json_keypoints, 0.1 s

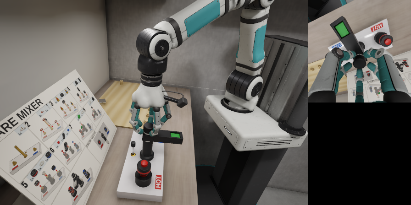R 501 196 159, 0 0 -100, 100 -3 0, 44, tips 0 -30 147, 29 -9 147, 18 24 146, -18 25 147, -29 -9 147. Base. Camera 577 654 501, -17 -86 -48, -99 15 7
{"arm": {"points": [500.7, 196.5, 278.9, 468.8, 197.5, 158.8, 533.0, 195.5, 158.9], "thumb": [0.0, -29.7, 146.6], "index": [28.6, -9.3, 146.7], "middle": [17.7, 24.5, 146.3], "ring": [-17.9, 24.5, 146.9], "little": [-28.8, -9.2, 146.9]}, "base": [0.0, 0.0, 0.000]}

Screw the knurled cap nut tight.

{"arm": {"points": [501.2, 196.2, 278.9, 472.0, 183.0, 158.8, 530.6, 209.5, 158.9], "index": [29.2, -9.7, 146.0], "middle": [17.5, 24.7, 146.9], "ring": [-17.7, 25.2, 146.7], "little": [-28.7, -9.1, 146.9]}, "base": [0.0, -0.1, 0.000]}
